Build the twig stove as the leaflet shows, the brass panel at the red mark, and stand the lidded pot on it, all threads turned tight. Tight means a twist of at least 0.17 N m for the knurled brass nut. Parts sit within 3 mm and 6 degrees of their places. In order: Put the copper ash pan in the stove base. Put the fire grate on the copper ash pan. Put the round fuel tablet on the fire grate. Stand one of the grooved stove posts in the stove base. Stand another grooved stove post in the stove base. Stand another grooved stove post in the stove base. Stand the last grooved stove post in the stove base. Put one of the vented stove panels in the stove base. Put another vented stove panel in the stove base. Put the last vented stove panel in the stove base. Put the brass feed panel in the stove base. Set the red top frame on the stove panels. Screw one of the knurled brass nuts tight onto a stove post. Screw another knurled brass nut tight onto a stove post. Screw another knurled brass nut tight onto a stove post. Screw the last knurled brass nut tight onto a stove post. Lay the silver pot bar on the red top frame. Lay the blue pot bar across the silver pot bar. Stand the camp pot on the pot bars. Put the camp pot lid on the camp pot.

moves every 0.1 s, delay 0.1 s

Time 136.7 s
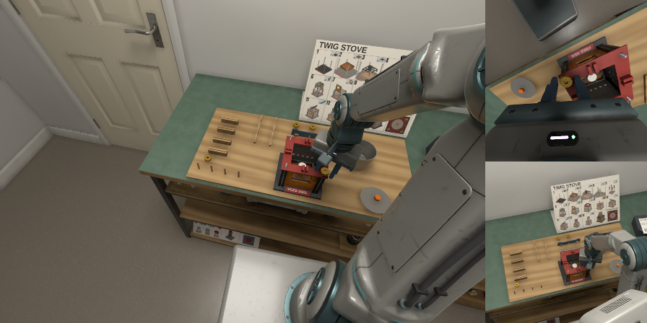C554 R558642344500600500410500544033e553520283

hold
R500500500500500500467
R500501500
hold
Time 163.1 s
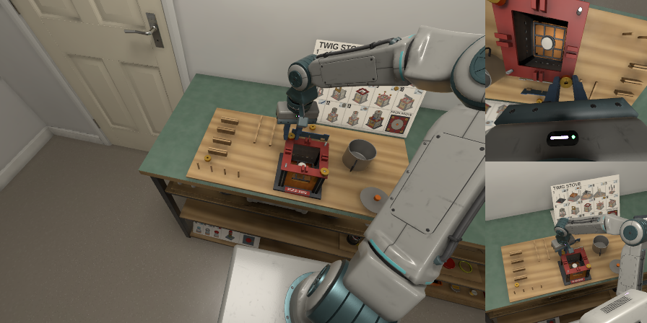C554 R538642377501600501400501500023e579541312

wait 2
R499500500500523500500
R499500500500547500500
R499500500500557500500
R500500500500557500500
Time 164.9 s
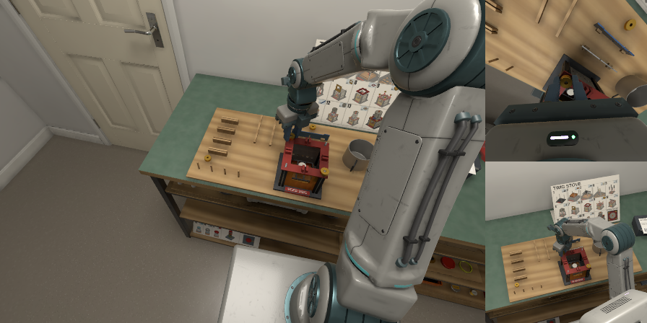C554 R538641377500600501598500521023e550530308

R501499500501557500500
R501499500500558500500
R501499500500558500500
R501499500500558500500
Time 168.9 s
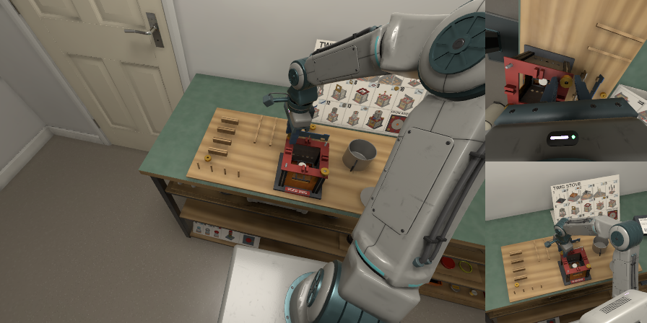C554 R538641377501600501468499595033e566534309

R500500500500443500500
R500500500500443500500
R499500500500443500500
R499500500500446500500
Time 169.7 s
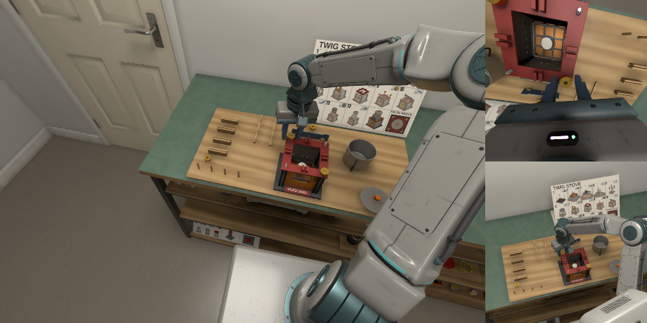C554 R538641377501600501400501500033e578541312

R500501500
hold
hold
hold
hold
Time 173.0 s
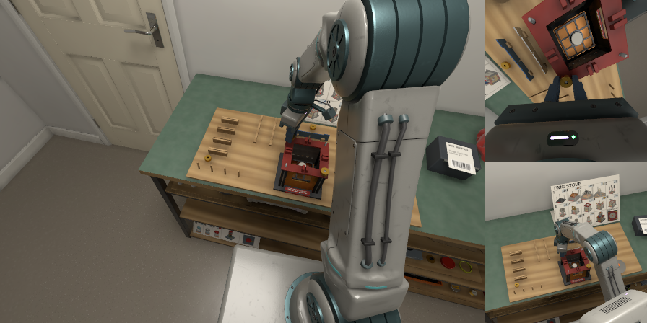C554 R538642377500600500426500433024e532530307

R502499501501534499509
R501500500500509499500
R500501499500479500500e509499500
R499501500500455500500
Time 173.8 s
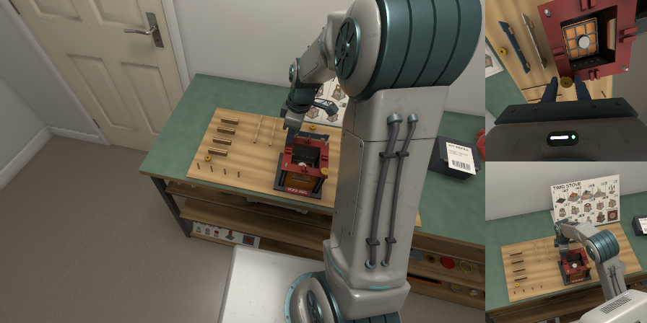C554 R538642377500600501481501402033e537529307

R500499500499442499500
R499500500500442500500
R500500500500442500500
R501500500500443500500
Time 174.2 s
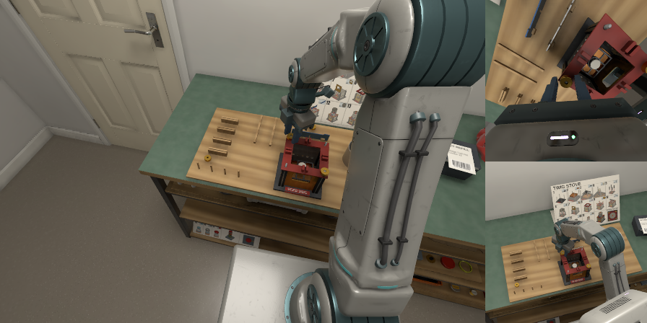C554 R538641377501600501560501420033e542529307

R500500500499443500500
R499500499499443500500
R500500500500442500500
R500501500500442500500
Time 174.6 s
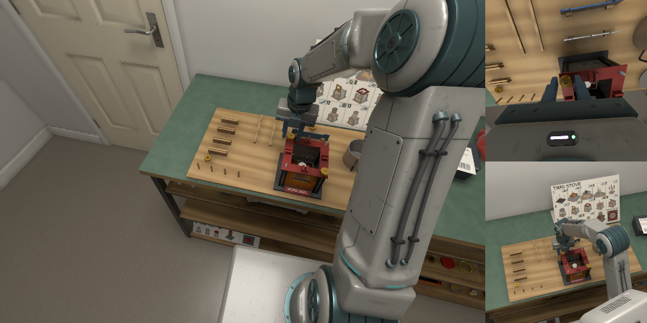C554 R538641377500600501600500491033e548530308

R500501500500442500500
R500500500500443500500e518503502
R500500499500443500500
R500500499500443500500
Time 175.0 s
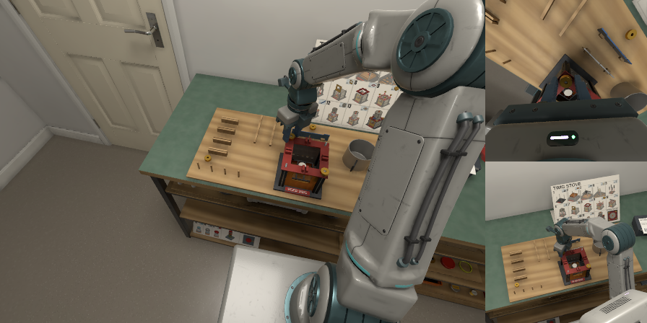C554 R538642377500600501573499568033e555531308

R499500500500442500500
R500500500500442499500
R500500500500443499500
R500500500500443500500
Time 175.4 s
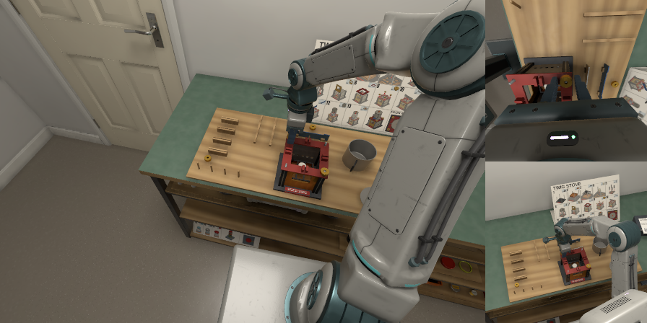C554 R538642377501600501499499600033e562533309

R500500500500442500500
R500500500500442500500
R499500499500443500500
R500500500500443500500e524513504
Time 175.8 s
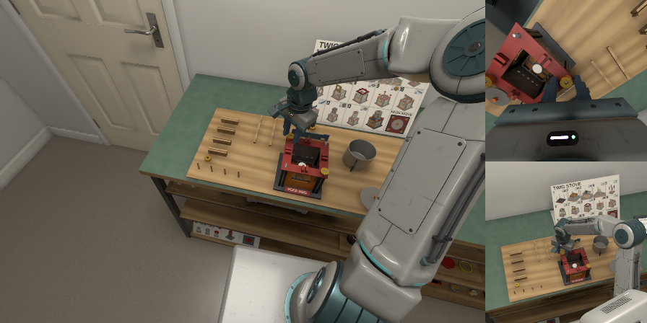C554 R538642377501600501425500566033e570536310

R500500500500442500500
R500500500500446500500
R500500500500466500500
hold
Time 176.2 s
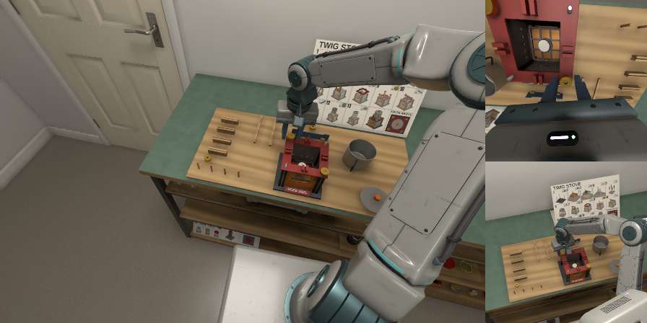C554 R538641377501600501400501502033e578541311

R500500500500498500500
R499500500500500500467
hold
R499501500
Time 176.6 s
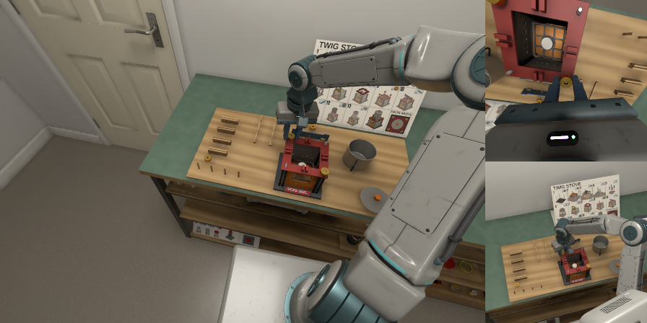C554 R538642377501600501400501500024e578541312

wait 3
R500501500500523500500
R500501500500547500500
R500501500500558500500
R500501500500558500500
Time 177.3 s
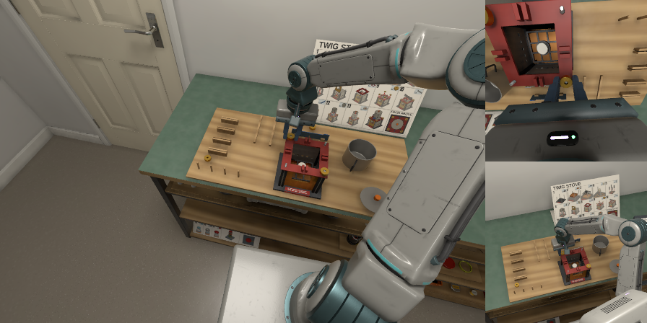C554 R538642377501600501409500541024e572538311

R500501500500557500500
R500501500500557500500
R500501500500558500500
R501501500500558500500
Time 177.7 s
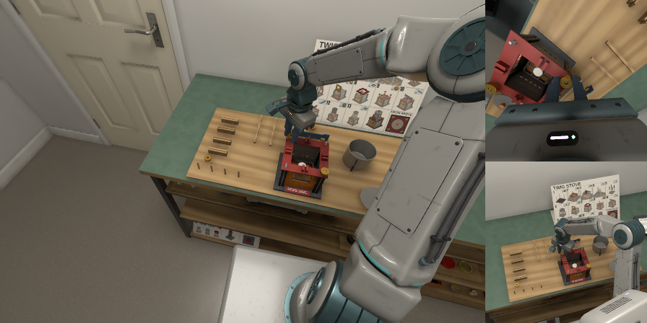C554 R538642377501600501469500595024e563534309

R501501500500558500500
R501501500500558500500
R501501500500557500500
R501500500500557500500e487496498
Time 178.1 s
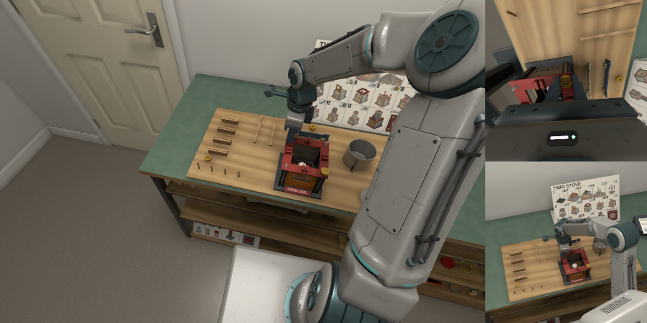C554 R538642377500600501550499586024e556531309

R501500500500557500500
R501500499500558500500
R501500499500558500500
R501500499500558500500
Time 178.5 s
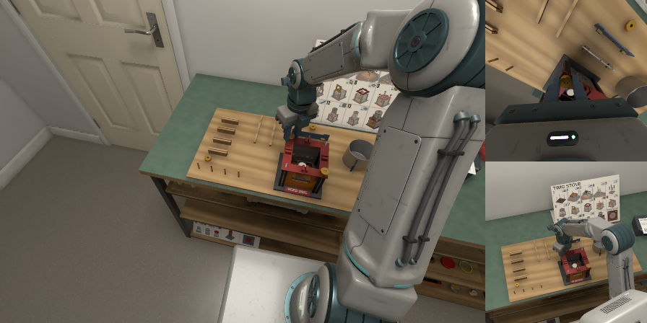C554 R538642377500600501598500521024e550530308

R501500499500557500500
R501500499500557500500
R501500500500558500500
R501500500500558500500
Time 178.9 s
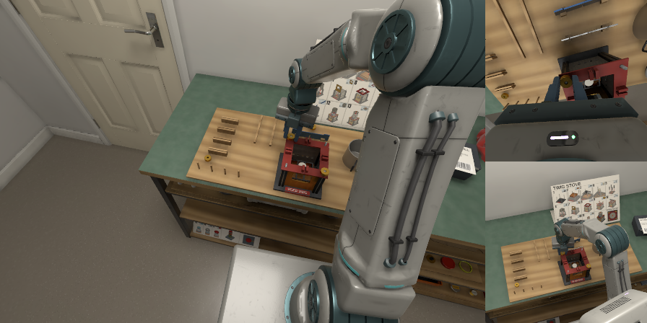C554 R538642377500600501581500442024e544530308

R501500500500557500500
R501500500501557500500
R501500500501558500500
R501500500501558500500e490500499
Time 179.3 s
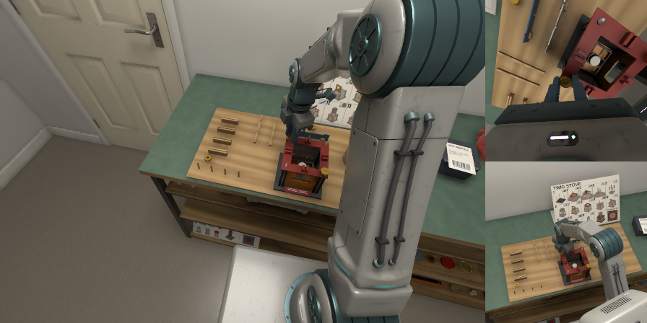C554 R538642377500600501511501401024e538529307

R501500500501557500500
R501499500501557500500
R501499501501558500500
R501499501501554500510
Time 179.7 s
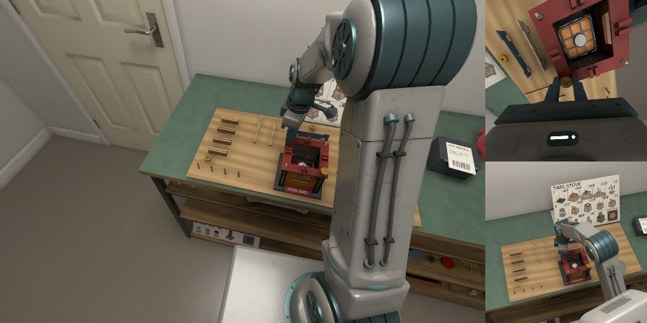C554 R538642377500600501434500425024e533530307

R501499501501534499509
R501499500500513499500
R500500500500502500500
R500501500500496500500
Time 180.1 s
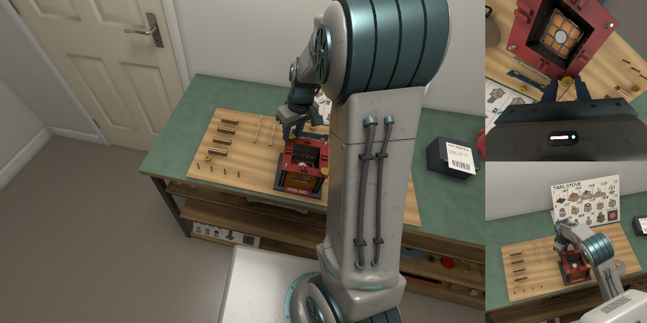C554 R538642377501600501409501458033e530530307

R500501500500477500500
R500500500500455500500
R500500500500444500500
R500500499500443500500
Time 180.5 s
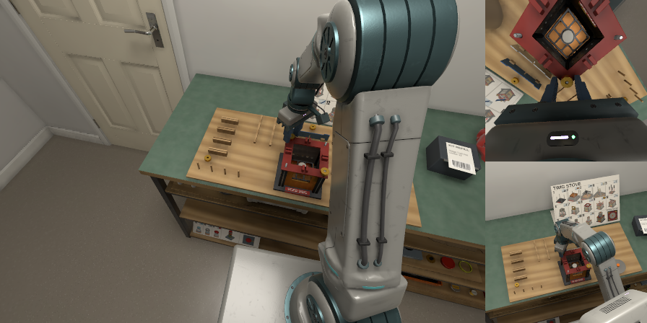C554 R538642377500600501435501424033e534530307

R500500500499443500500
R500499500499442500500
R500500500500442500500
R500500500500443500500
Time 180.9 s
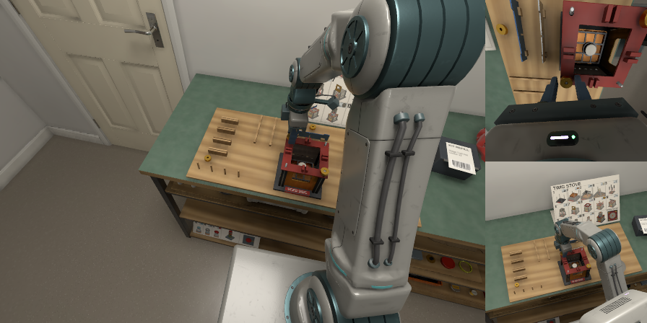C554 R538642377500600501512501401033e539529307

R500500500500443500500
R500500500500442500500
R500500499500442500500
R500500499500443499500
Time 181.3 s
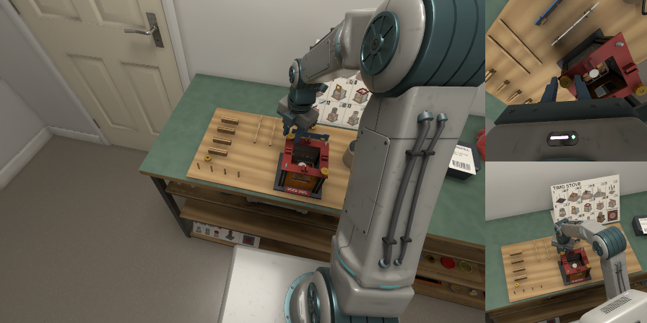C554 R538642377500600501582500443033e545530307

R500500500499443499500
R500500500499442500500e518503502
R500500500500442500500
R500500500500443500500
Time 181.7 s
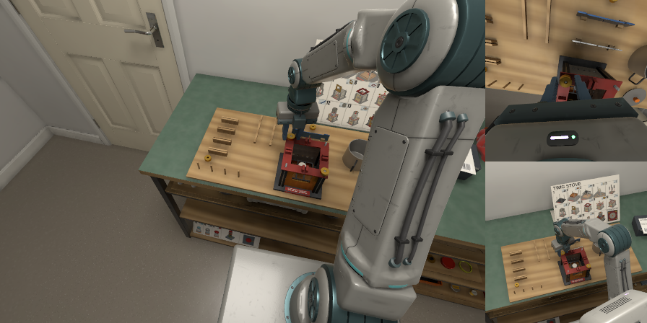C554 R538642377501600501597499523033e552530308

R499500500500443500500
R500500500500442500500
R500500500500442500500
R500500500500443500500
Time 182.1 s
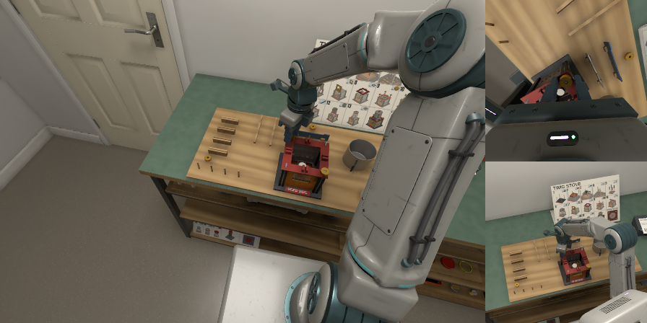C554 R538642377500600501549499587033e558532308

R500500500500443500500
R500500499500442500500
R500500500500442500500
R500501500500443500500e522510504
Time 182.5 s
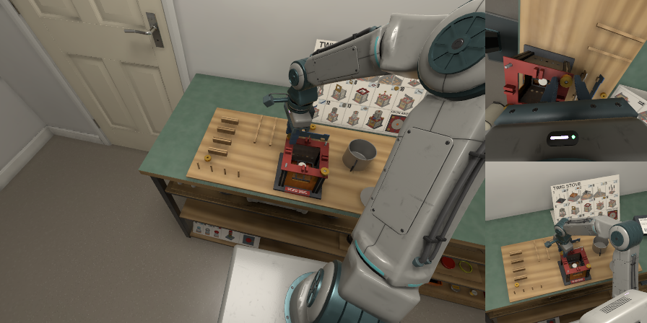C554 R538642377500600501468499595033e566534309

R500501500500443500500
R500500500500446500500
R500499500500466500500
R499500500500487500500
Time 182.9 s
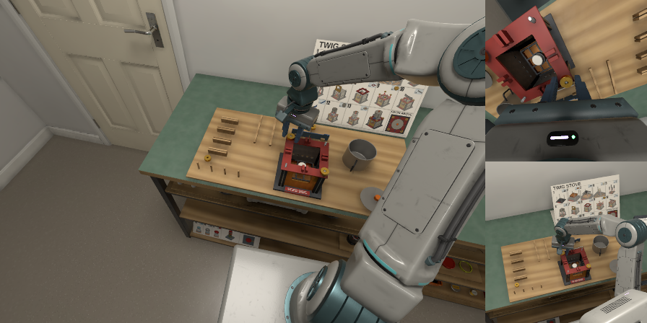C554 R538642377500600501410500544033e574538311

hold
R500500500500500500467
R500500500
R500501500
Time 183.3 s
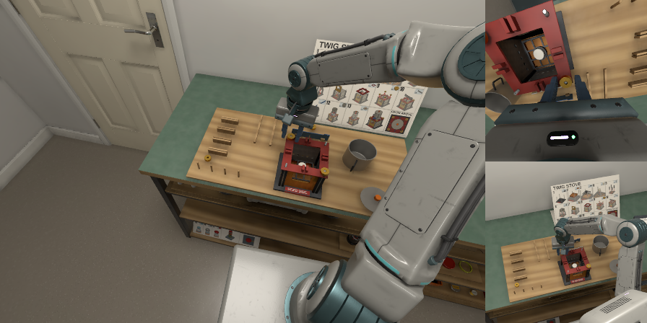C554 R538642377500600501408500540024e574538311

hold
hold
hold
R500501500500524500500
R500501500500547500500
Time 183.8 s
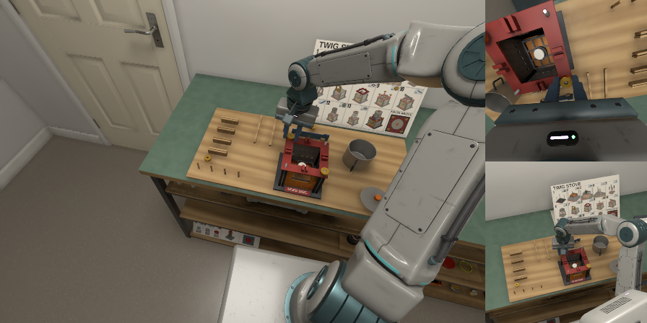C554 R538642377500600501414500551024e572538311

R500501500500557500500
R500501500500557500500
R500501500500558500500
R500501500500558500500
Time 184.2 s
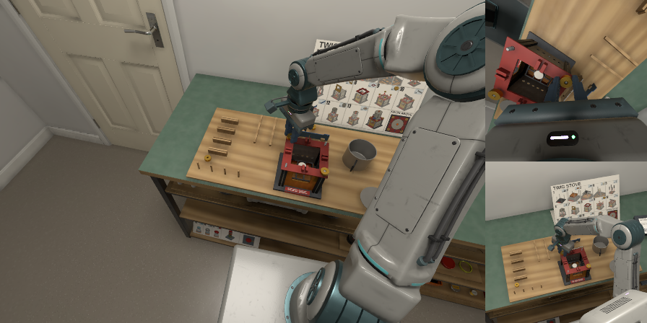C554 R538642377500600501479499598024e564534310

R501501500500558500500
R501501500500557499500e485495498
R501501500500557499500
R501500500500558500500
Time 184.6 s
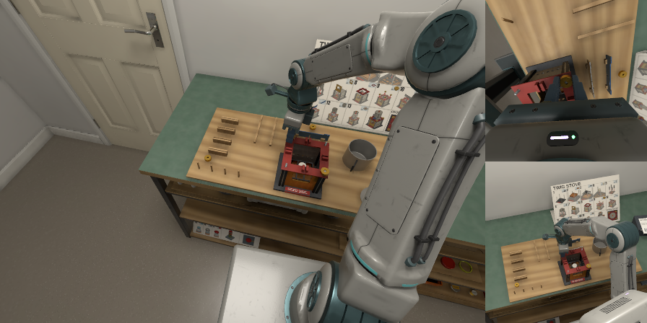C554 R538642377500600501559499581024e557532309

R501500500500558500500
R501500500500558500500
R501500500500558500500
R501500500500558500500
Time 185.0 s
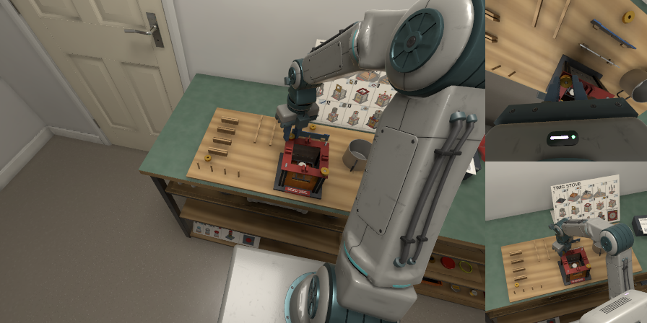C554 R538642377500600501599500511024e550530308

R501500500500558500500
R501500500500558500500
R501500500500558500500
R501500500500558500500
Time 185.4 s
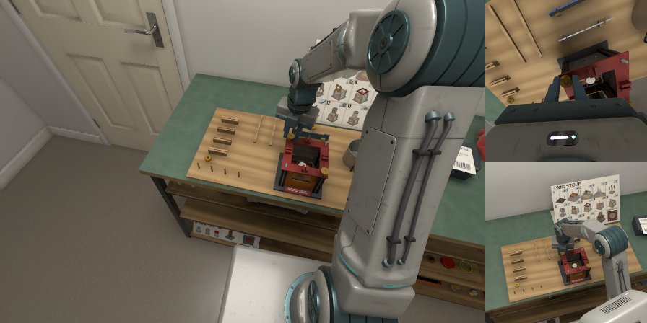C554 R538642377500600501575500434024e544530308

R501500500501559500500
R501500500501559499500
R500500499500558500500
R500500500500559500500e490500500
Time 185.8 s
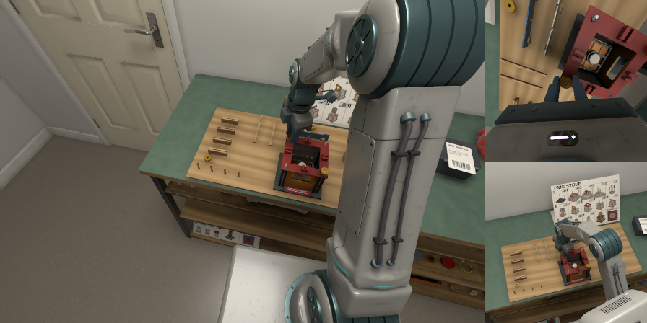C554 R538642377501600501502501400025e537529307

R500500500500559500500
R500500501501558500500
R500500501501559500500
R501499502501555500500
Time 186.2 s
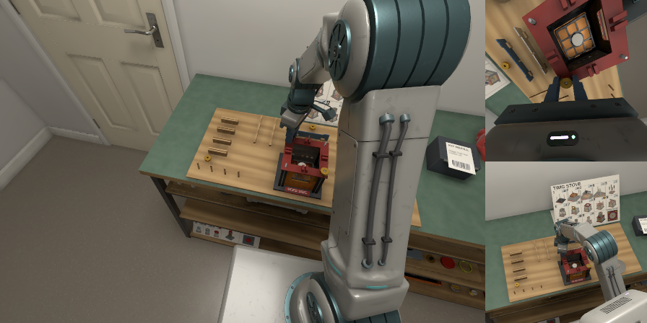C554 R538642377501600500427501432024e533530307

R501499501501536500500
hold
hold
hold
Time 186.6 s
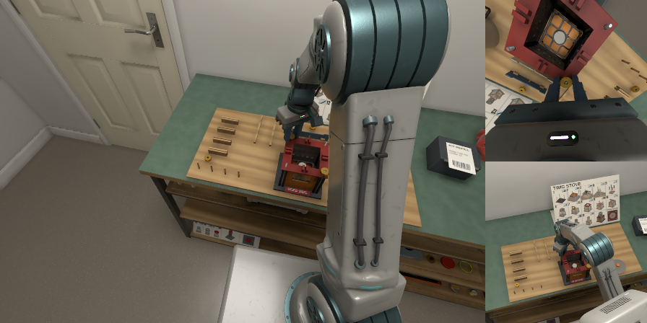C554 R538642377500600501409501458023e530530307

R501500501500500500510
hold
hold
R500500500
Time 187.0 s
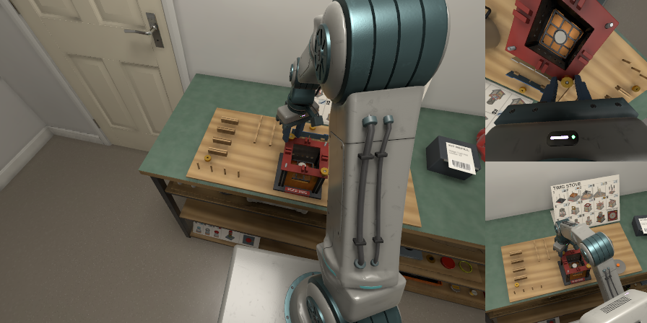C554 R538642377500600501409500458033e530530307

R499496500
R499490499
R500485500500498500506
R502484503500495500500
R508488511500488500500
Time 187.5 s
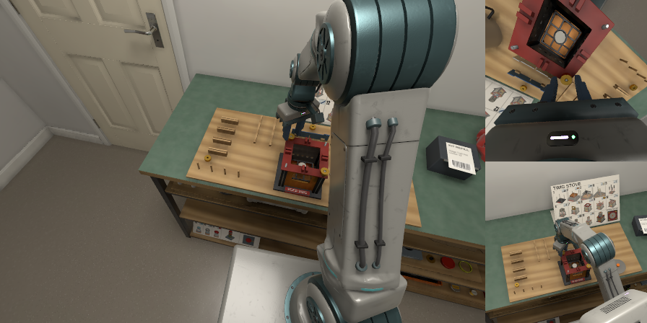C554 R538638377500600501410501456039e531529305

R516495520500479500500
R523503528499471500500
R528511533499466500500
R528519535500464500500
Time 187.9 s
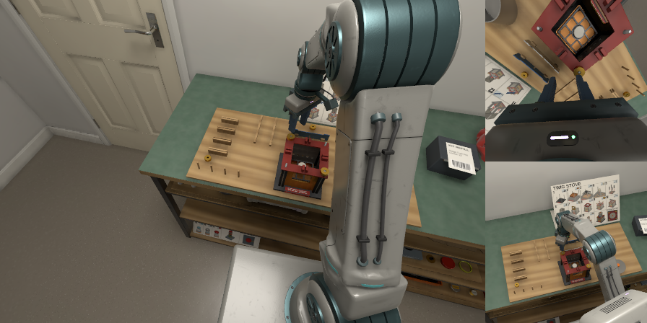C554 R545636386500600500429500429039e536534313

R528525534500464500500
R527529533500465500500
R527531533501465501500
R526531532501466501500
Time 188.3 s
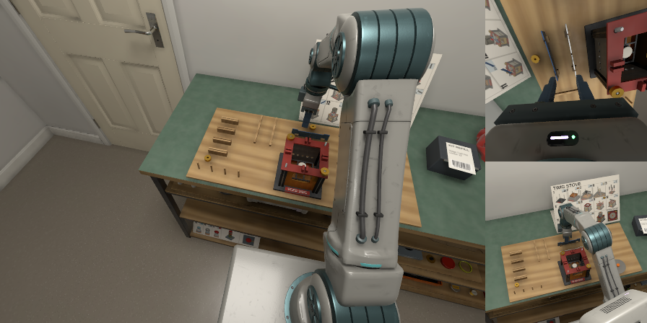C554 R557647400500600500473500404039e545546327

R526529531501467500500
R521527527501471500500
R516524521500478500500
R511520513500486500500
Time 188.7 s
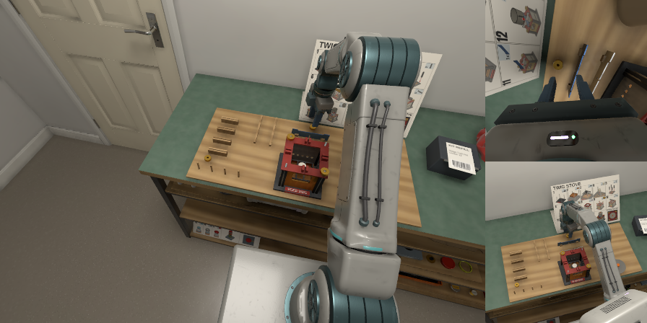C554 R567659412500600500518500402039e554560337

R506516507501493500500
R501510502
hold
R499501500500500499500
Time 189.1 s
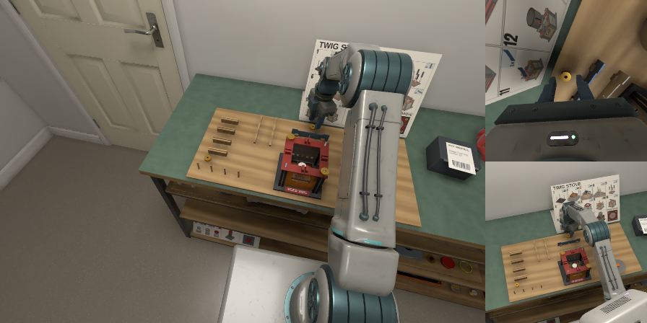C554 R569665415500600501527501404039e556563339

R500500500
R500500500500500500500
hold
R500501500
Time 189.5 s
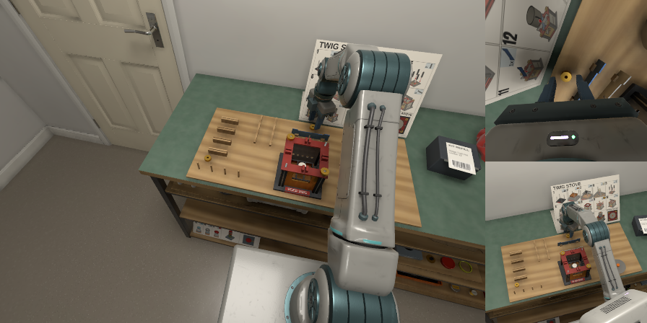C554 R569665415500600500527500404039e555563340

R500506500
R500512500
R500513500
R500511500
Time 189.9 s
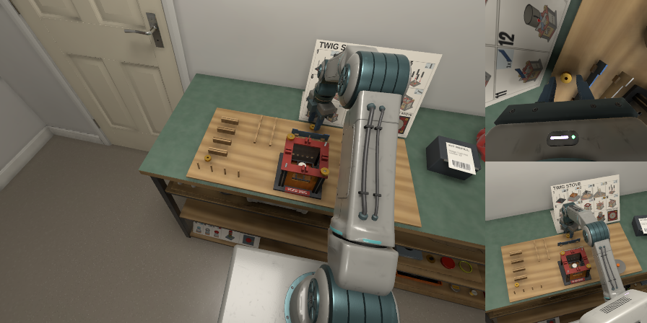C554 R569668415500600500527500404039e556565341

R500507500
R500504500500500500493
R500502500
R500501500500500500493
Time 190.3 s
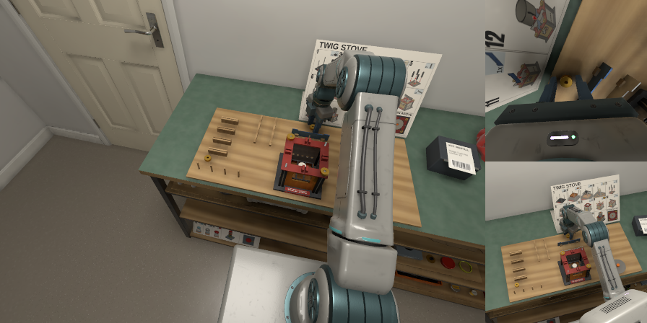C554 R569671415500600500527500404032e556567341

hold
R500500499500500500493
hold
R500498500
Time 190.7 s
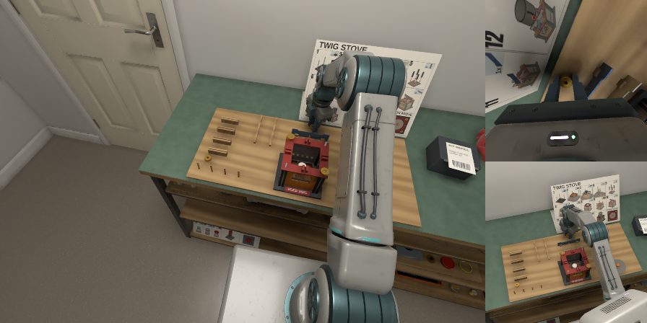C554 R569671415500600500527500404024e556566341

R500490500500499500500
R500481499500496500493
R500475494500486500504
R499475490500474500500
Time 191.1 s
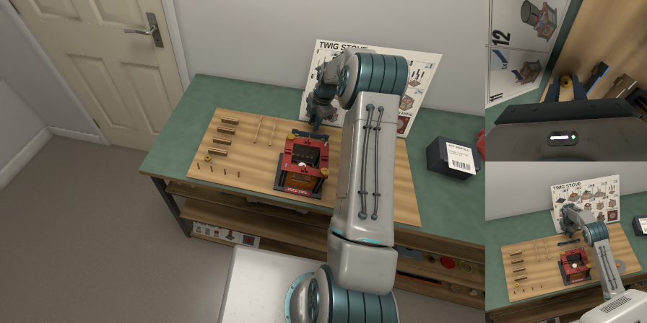C554 R569666415500600501531501405024e556562339

R499479487500466500500
R499485486499462500500
R499488486499461500500e515486486
R499489486500462500500
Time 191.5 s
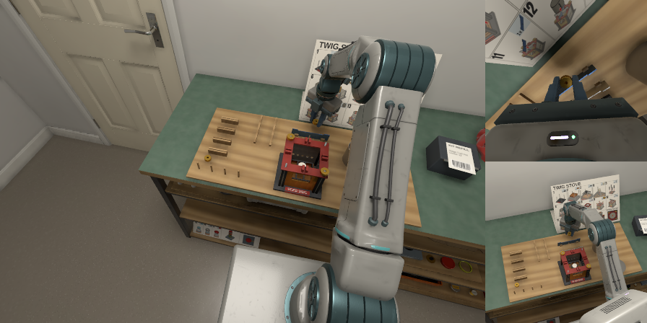C554 R569658409500600500573500432024e560555333

R499488485500462500500
R498488485500461500500
R498488486499461500500
R499489486499462501500
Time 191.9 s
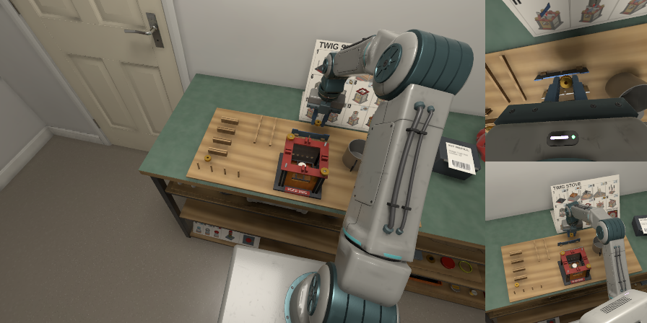C554 R568653403501600501598500482024e565549327

R499489485500462501500
R499489485500461500500
R499488485500461500500
R498489486500461500500
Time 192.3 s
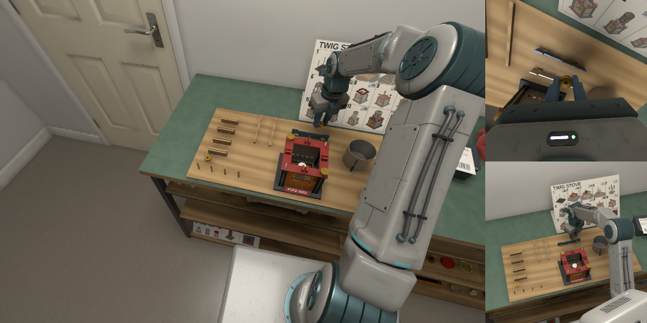C554 R568649397500600501593499537024e569545321

R499489486500462500500
R499488485500462500500
R499488486500461500500
R499489486500461500500
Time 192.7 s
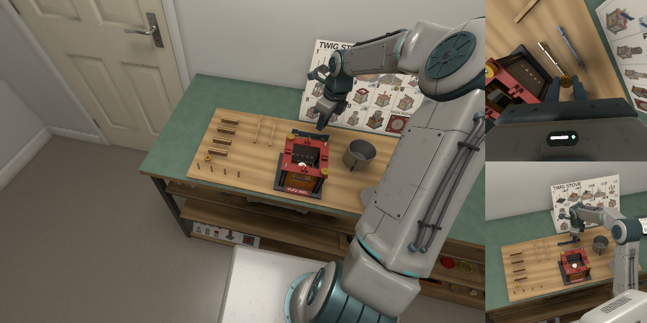C554 R567644391500600501559499581024e573541314

R499489486499461500500
R498488485499461500500
R498489485500461500500e512495484
R499489485500462500500
